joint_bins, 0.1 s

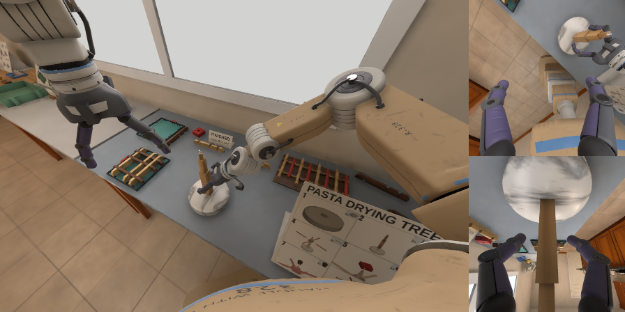R joints 97 16 -124 102 -24 -23 31, 461 -27 120, 43 47 -77, -72 69 2, 69, tips 0 -44 146, 0 42 147. L joints 135 5 -110 81 -84 46 -110, 391 123 372, 0 0 -100, 0 -100 0, 126, tips 0 75 146, 0 -74 147. Torso joints 522. Base. Camera 98 -24 613, 67 -21 -72, -29 -96 0

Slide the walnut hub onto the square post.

131 127 129 130 122 130 132 142 128 128 128 128 128 128 128 128 128 128 128 128 128 255 128 128 128 128 128 128 128 128 128 128
